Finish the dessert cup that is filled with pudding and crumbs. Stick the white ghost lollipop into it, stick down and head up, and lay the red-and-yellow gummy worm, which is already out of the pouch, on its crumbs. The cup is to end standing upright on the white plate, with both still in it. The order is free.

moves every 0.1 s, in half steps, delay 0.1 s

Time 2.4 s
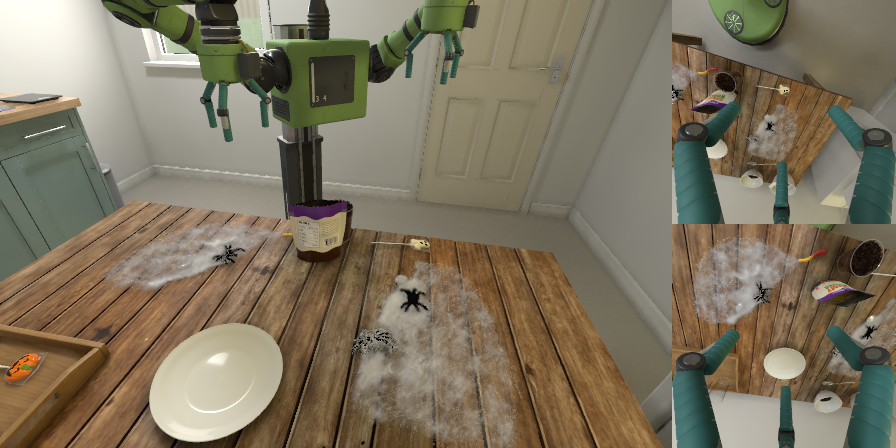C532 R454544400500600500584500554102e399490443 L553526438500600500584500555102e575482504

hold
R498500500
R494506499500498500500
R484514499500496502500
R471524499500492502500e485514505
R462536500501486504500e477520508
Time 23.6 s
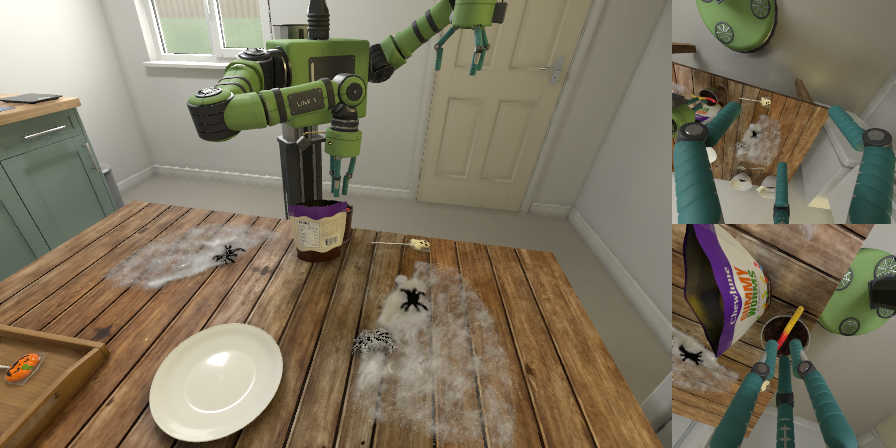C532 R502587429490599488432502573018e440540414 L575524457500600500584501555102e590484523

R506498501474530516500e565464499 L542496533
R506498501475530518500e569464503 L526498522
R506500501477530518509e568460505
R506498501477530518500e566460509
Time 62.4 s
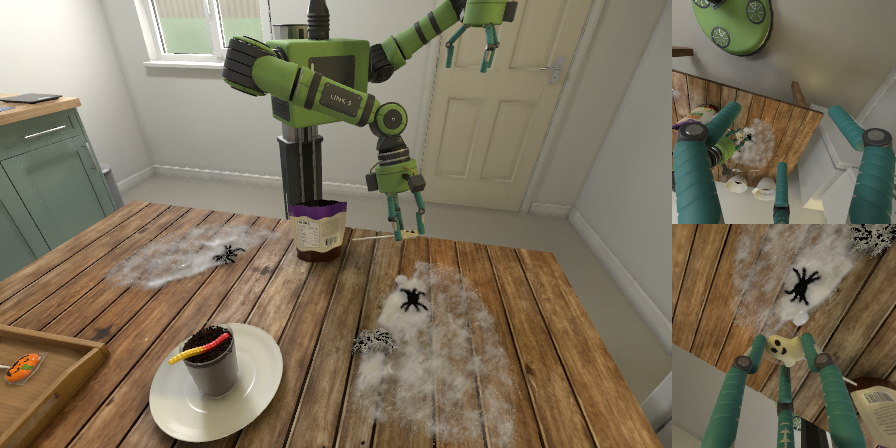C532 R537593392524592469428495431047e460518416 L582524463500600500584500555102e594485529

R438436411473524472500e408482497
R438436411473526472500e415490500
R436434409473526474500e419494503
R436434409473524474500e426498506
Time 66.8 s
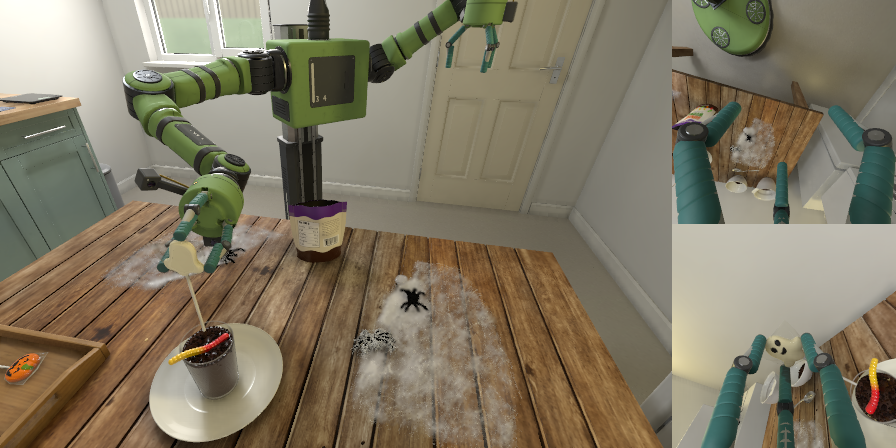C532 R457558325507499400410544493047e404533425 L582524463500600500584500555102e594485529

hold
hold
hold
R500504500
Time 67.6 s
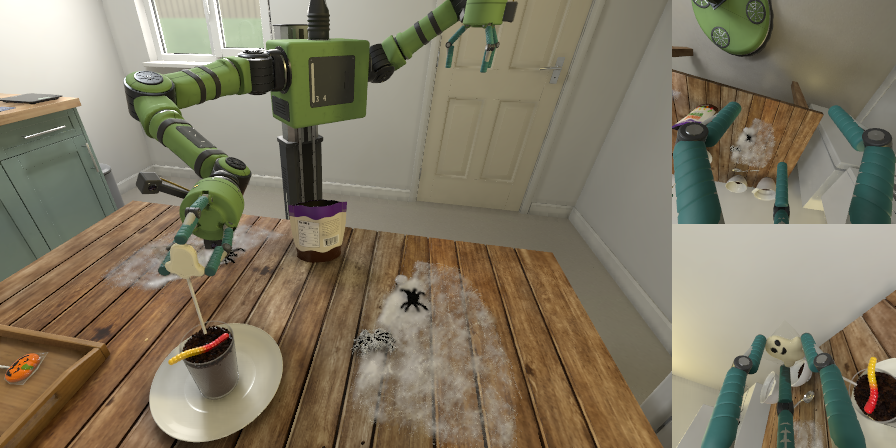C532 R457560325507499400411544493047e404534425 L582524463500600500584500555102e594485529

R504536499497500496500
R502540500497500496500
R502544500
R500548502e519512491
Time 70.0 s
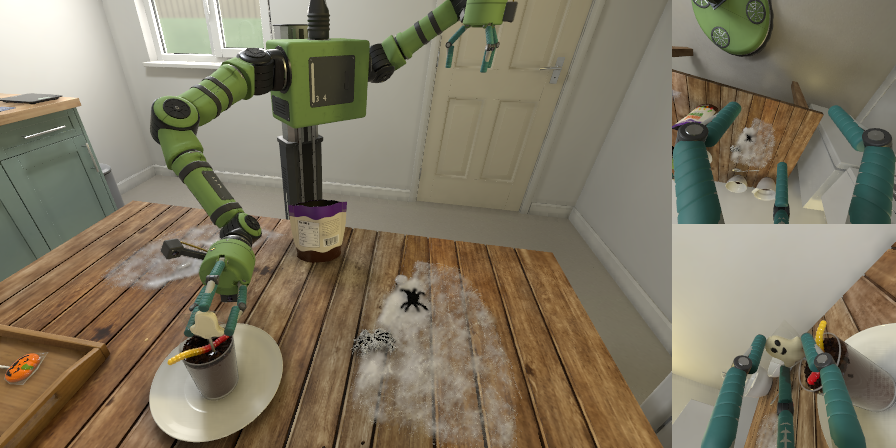C532 R458587326507496400412547492047e415546421 L582524463500600500584500555102e594485529

hold
hold
R500504500
R500506500500500498500
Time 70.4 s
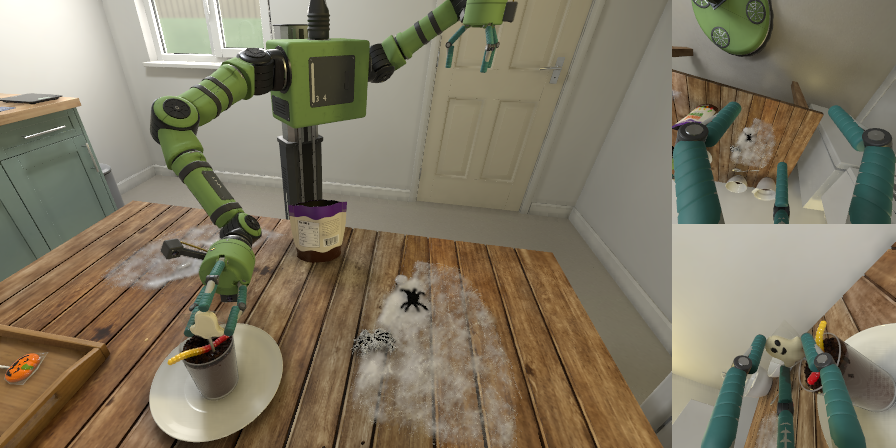C532 R458587326507496400412547492047e415546421 L582524463500600500584500555102e594485529

R500510502
R500510502
R500510502
R502510500
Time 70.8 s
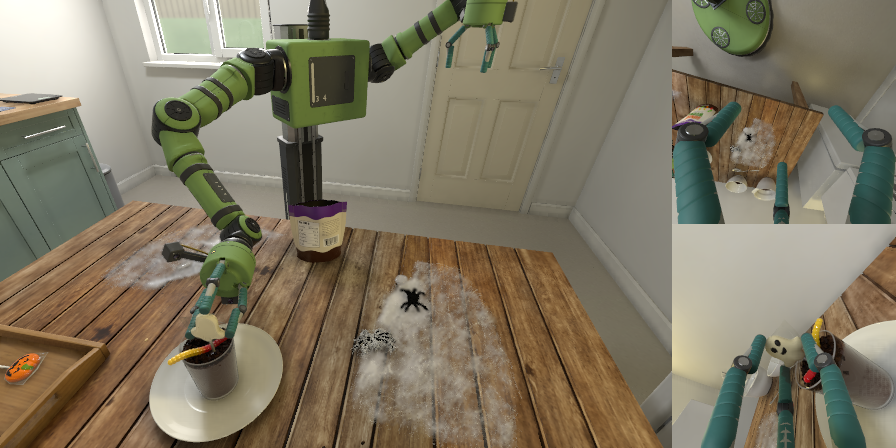C532 R458589326507496400412547492047e415547421 L582524463500600500584500555102e594485529

R500512500
R500500500
hold
R500500498
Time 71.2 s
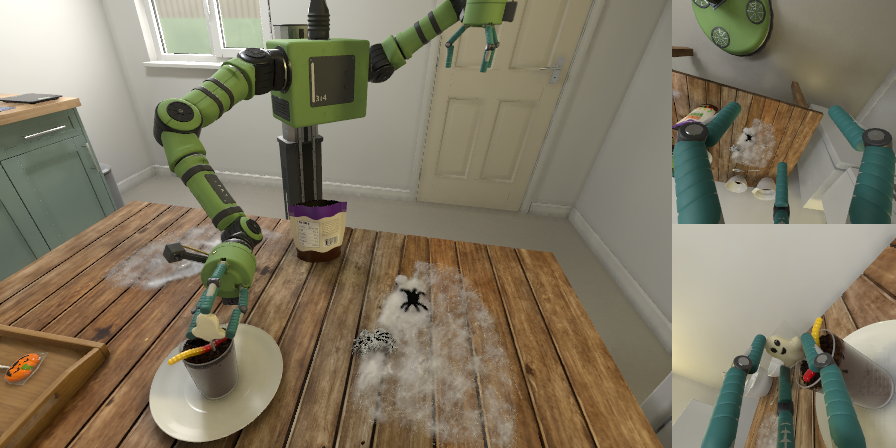C532 R458589326507495400412548491047e416547421 L582524463500600500584500555102e594485529

hold
hold
hold
hold
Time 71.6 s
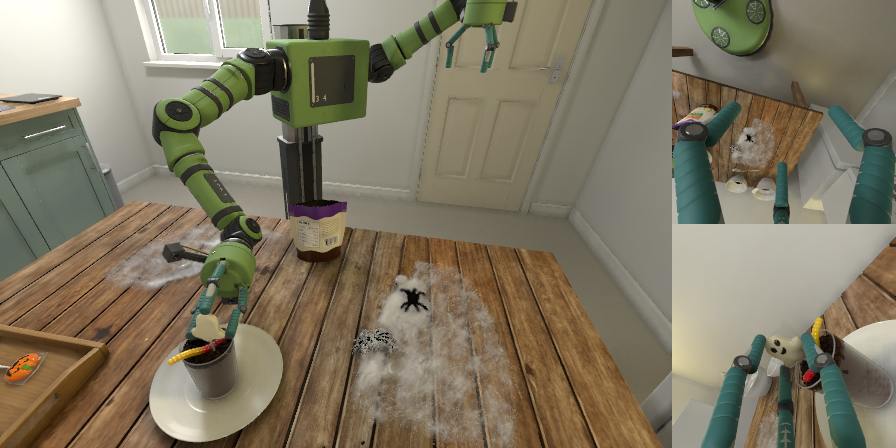C532 R458589326507496400412547492047e416547421 L582524463500600500584500555102e594485529

R500500500500500500514
hold
hold
hold
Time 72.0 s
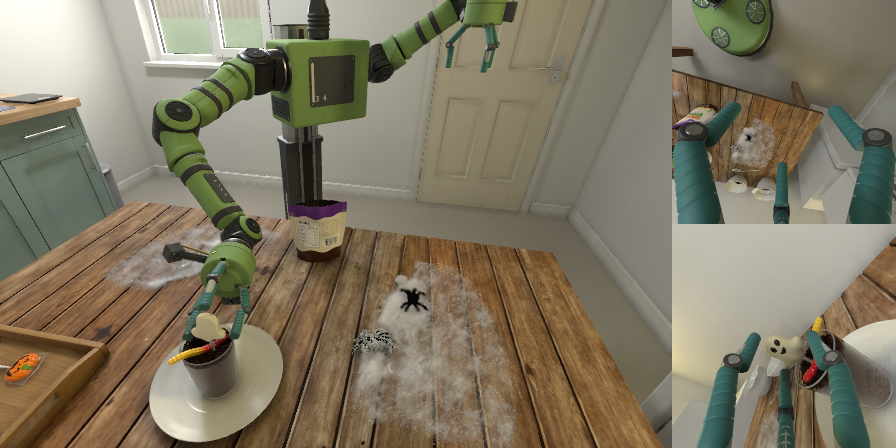C532 R458589326507496400412547492061e416547421 L582524463500600500584500555102e594485529

R500500500
hold
hold
hold
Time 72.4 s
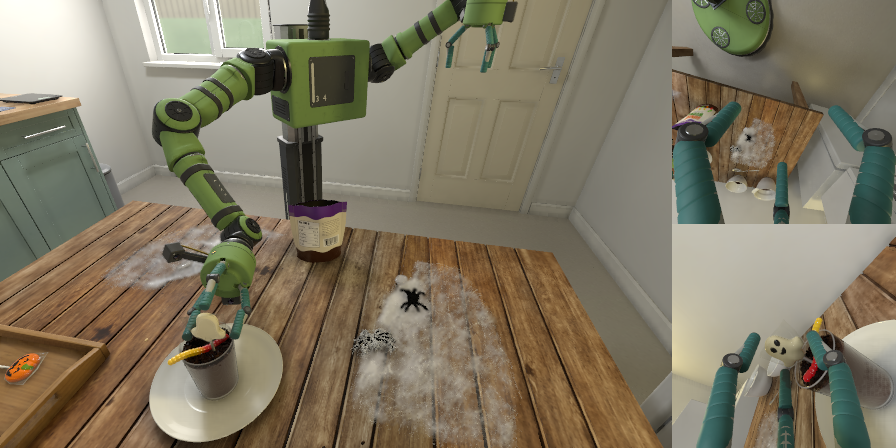C532 R458589326507496400412547492061e416547421 L582524463500600500584500555102e594485529

hold
hold
hold
hold
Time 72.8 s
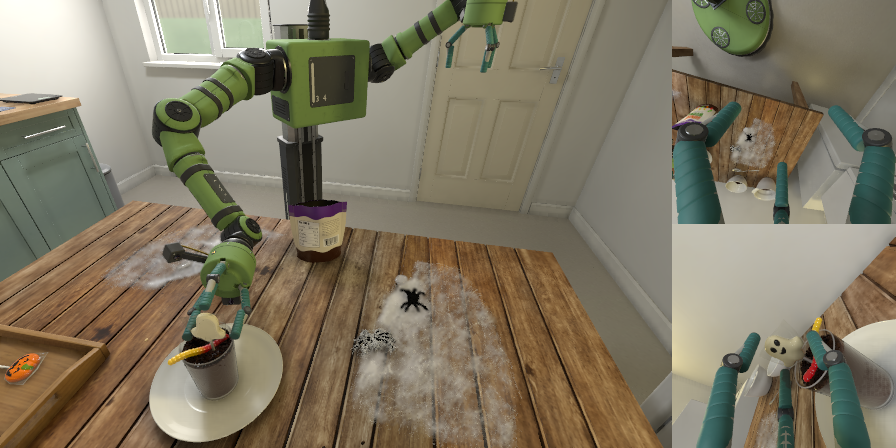C532 R458589326507496400412547492061e416547421 L582524463500600500584500555102e594485529

hold
hold
hold
R499500508
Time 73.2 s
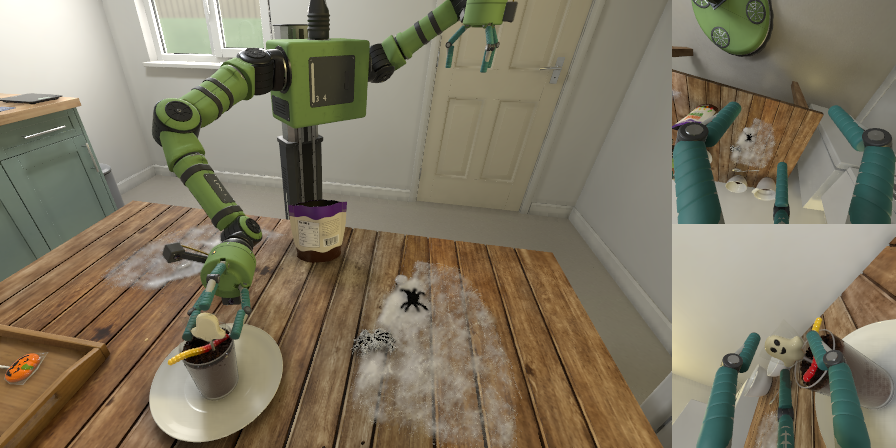C532 R458589326507496400412547492061e416547421 L582524463500600500584500555102e594485529

R499500518
R496500535
R496498549
R495490566
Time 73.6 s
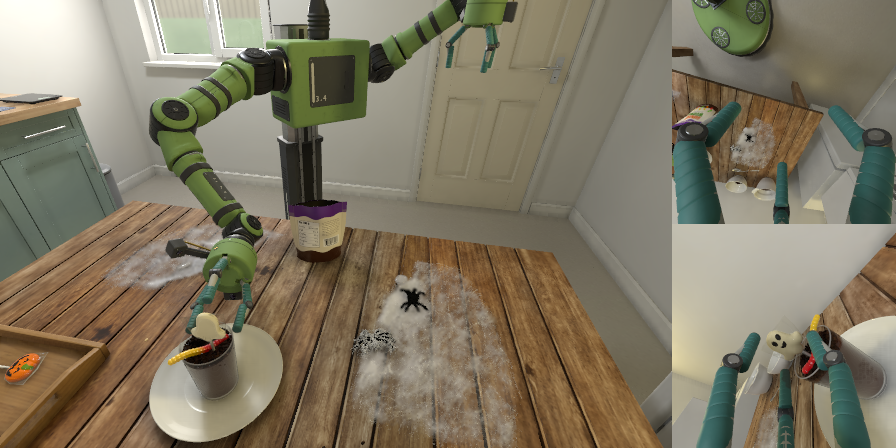C532 R458589330507496400412547492061e414546422 L582524463500600500584500555102e594485529

R496478574
R493464578
R495452576
R494454562
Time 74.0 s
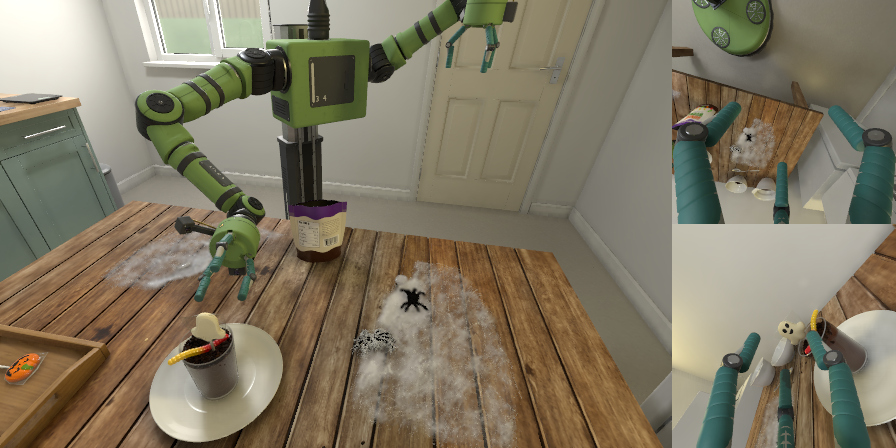C532 R457585343507497400412547492061e406544426 L582524463500600500584500555102e594485529

R497464543
R498480523
hold
hold
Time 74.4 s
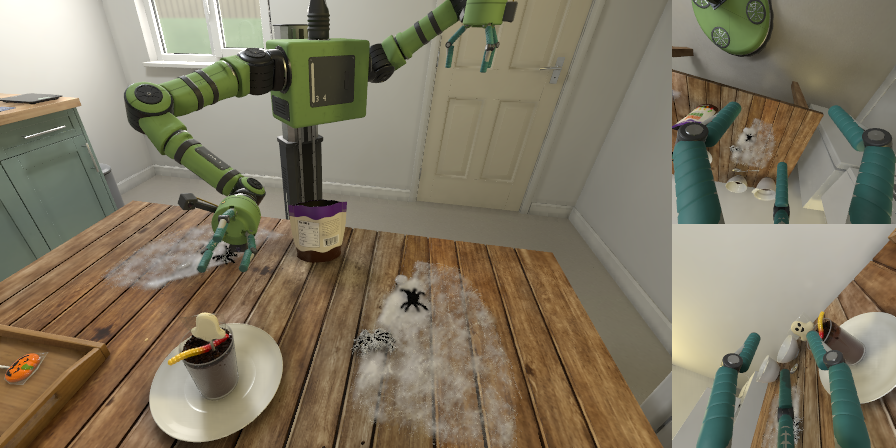C532 R456579351507496400412547492061e399541429 L582524463500600500584500555102e594485529

hold
hold
hold
hold
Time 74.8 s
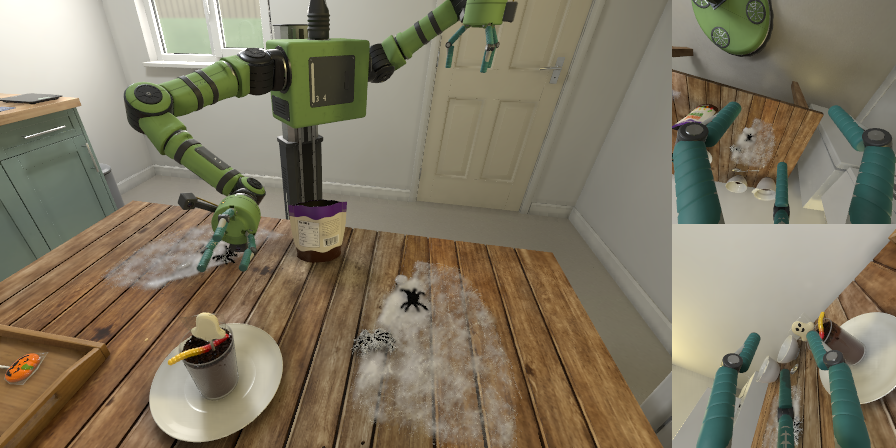C532 R456579351507496400412547492061e399540430 L582524463500600500584500555102e594485529

hold
hold
hold
hold
